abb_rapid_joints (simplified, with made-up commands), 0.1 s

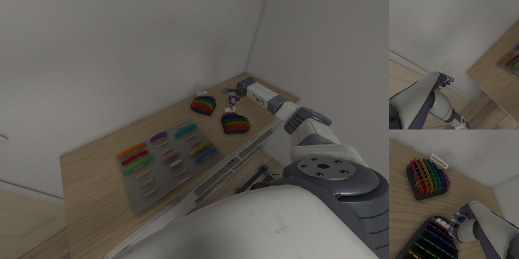R joints 45 58 -45 65 54 -58 22, 608 -555 115, -14 -1 -99, 93 -34 -13, 0, tips 16 39 124, 22 52 122, 4 52 124, -10 41 67, -21 38 63. L joints -51 79 97 111 93 -99 10, 357 513 489, 0 0 -100, -100 0 0, 96, tips 15 12 123, 21 -106 124, 4 -106 125, -13 -107 122, -28 -104 102. Torso joints 832. Base. Head -26 50. Camera 119 -34 688, 57 -28 -77, -44 -90 0
T_ROB_R: MoveAbsJ [45.1,58.2,-44.8,65.1,54.4,-58.5,22.0], v10, fine, tool0;
T_ROB_R: g_MoveTo 0.0;
T_ROB_R: Set_thumb [15.7,39.4,124.5];
T_ROB_R: Set_index [21.7,51.7,122.0];
T_ROB_R: Set_middle [4.1,51.6,123.7];
T_ROB_R: Set_ring [-10.1,41.0,67.1];
T_ROB_R: Set_little [-20.9,37.9,62.5];
T_ROB_L: MoveAbsJ [-50.8,78.7,97.2,110.9,93.0,-98.9,9.8], v10, fine, tool0;
T_ROB_L: g_MoveTo 96.0;
T_ROB_L: Set_thumb [15.0,12.0,123.1];
T_ROB_L: Set_index [21.1,-105.7,124.2];
T_ROB_L: Set_middle [4.0,-106.2,125.3];
T_ROB_L: Set_ring [-12.6,-106.9,121.5];
T_ROB_L: Set_little [-28.2,-104.4,102.2];
Set_torso [831.6];
Set_base [0.0,0.0,0.0];
Set_head [-26.4,50.3];

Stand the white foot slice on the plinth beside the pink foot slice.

T_ROB_R: MoveAbsJ [48.9,55.1,-44.6,55.9,54.3,-57.9,16.9], v400, fine, tool0;
T_ROB_R: Set_thumb [17.0,51.4,120.6];
T_ROB_R: Set_index [20.5,44.4,118.3];
T_ROB_R: Set_middle [4.4,46.3,120.9];
T_ROB_R: Set_ring [-10.7,40.3,66.7];
T_ROB_R: Set_little [-21.3,37.7,62.8];
Set_head [-26.3,50.3];
